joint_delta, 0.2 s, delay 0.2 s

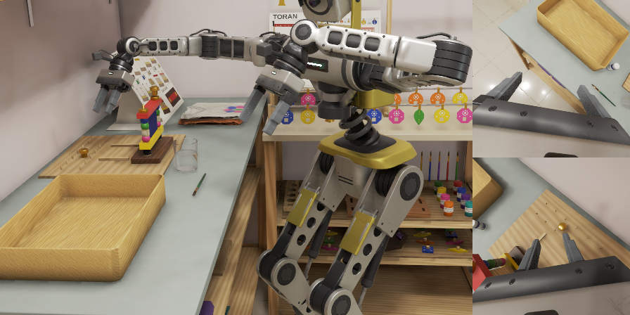R joints 83 82 -78 85 -81 59 -14, 518 -479 148, 58 19 -79, 27 -96 -3, 44. L joints 119 64 -99 123 -97 74 50, 463 227 237, 58 -11 -81, -18 -98 0, 110. Torso joints 315. Base. Camera 1240 1313 591, -53 -79 -31, -83 56 -4

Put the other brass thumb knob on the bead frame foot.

R458375457250700470138504 L499500499501499499500500 B500500500
